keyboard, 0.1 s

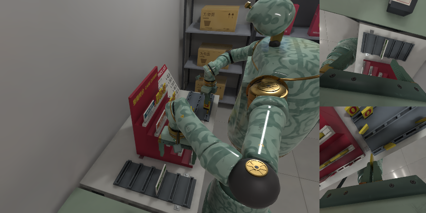R 264 679 993, 1 100 0, 60 0 80, 5. L 46 578 491, 0 100 0, -94 0 34, 110. Base. Camera 824, -2 58 82, 100 3 0

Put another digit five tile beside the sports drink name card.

R> a7 f2 s16 q10 x5
